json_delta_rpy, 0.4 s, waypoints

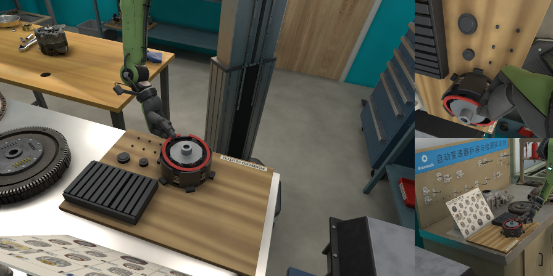R 125 -452 98, 96 24 -11, -11 -2 -99, 0, tips 15 35 125, 17 50 125, 6 44 64, -10 42 57. Base. Camera 654 -703 617, -61 44 -66, 53 84 7

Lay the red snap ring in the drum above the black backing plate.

{"arm": {"position": {"x": -2.9, "y": -0.6, "z": 3.4}, "rotation": {"roll": 0.2, "pitch": 3.6, "yaw": 0.6}, "grip": 0.10, "thumb": {"thumb_x": 0.1, "thumb_y": -6.8, "thumb_z": -0.2}, "index": {"index_x": -2.0, "index_y": 14.0, "index_z": 0.7}, "middle": {"middle_x": 0.0, "middle_y": -1.2, "middle_z": 4.7}, "ring": {"ring_x": 0.0, "ring_y": -1.1, "ring_z": 3.9}}, "base": {"forward": -0.1, "left": 0.0, "turn_left": 0.0}}
